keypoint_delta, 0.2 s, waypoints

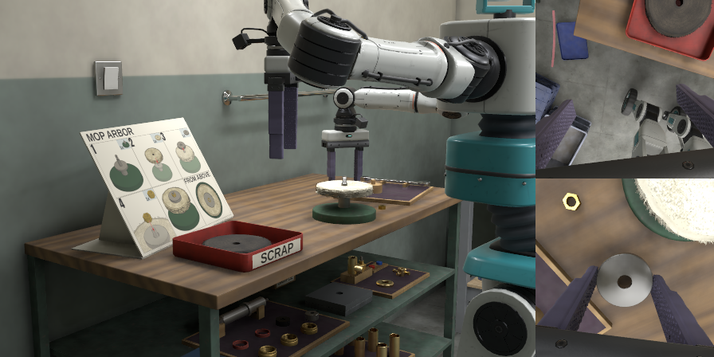R 221 354 1883, 0 100 0, -96 0 -29, 68. L 29 153 1217, 0 100 0, 21 0 98, 128. Base. Camera 1227, 0 17 99, 100 1 0

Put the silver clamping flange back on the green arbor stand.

R499469495491501498511501504 L500500500 B500500500
